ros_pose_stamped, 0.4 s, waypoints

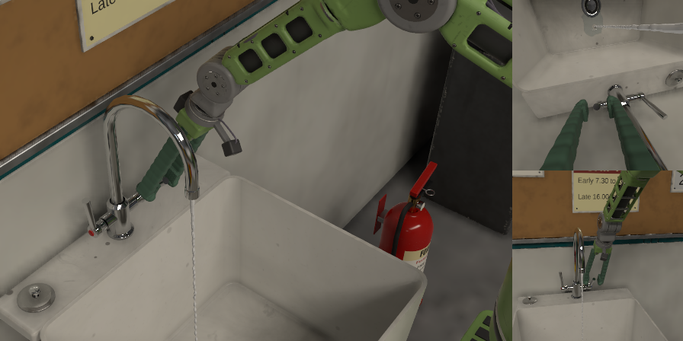R 226 -804 964, 11 -42 -90, 99 0 12, 44. Camera 1077 23 2008, -62 -44 -65, -60 80 3
pose: {position: {x: 0.2265, y: -0.8038, z: 0.9636}, orientation: {x: 0.698, y: 0.680, z: -0.112, w: 0.193}}
gripper: {position: 0.0440}

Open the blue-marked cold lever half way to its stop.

pose: {position: {x: 0.2254, y: -0.7983, z: 0.9737}, orientation: {x: 0.698, y: 0.680, z: -0.111, w: 0.193}}
gripper: {position: 0.0442}
